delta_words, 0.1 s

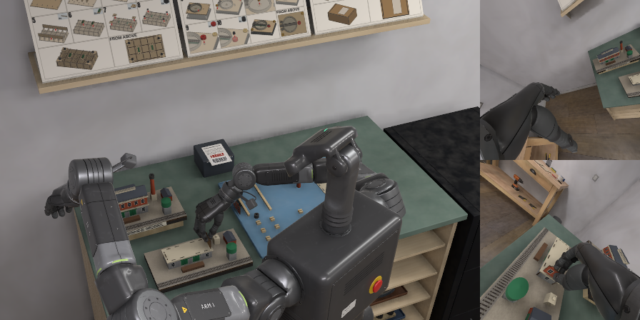R -82 1371 1429, -10 99 -6, -91 -12 -41, 0, tips 15 41 124, 24 55 125, 6 54 126, -10 41 57, -21 38 54. L -335 953 1034, 0 100 0, 71 0 -71, 96, tips 15 12 123, 21 -106 124, 4 -106 125, -13 -107 122, -28 -104 102. Base. Camera 1454, 1 60 80, 100 -1 0

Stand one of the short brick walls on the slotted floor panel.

R down 1 tipaway 0r500500499l500501500 L right 0
